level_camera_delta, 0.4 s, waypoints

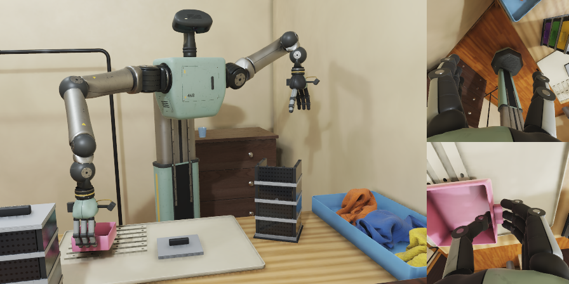R -419 521 1210, 0 100 -1, 3 -1 -100, 13, tips 0 -16 144, 23 14 146, 0 15 146, -23 14 146. L 378 163 1794, 0 100 0, -56 0 -83, 126, tips 0 76 145, 23 -74 147, 0 -74 147, -23 -74 147. Base. Camera 607, -1 17 99, 100 3 0

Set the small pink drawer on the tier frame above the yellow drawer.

R499500500500500500487t500523488i500488496m500489496r500489496 L499500500500500500500 B550587413
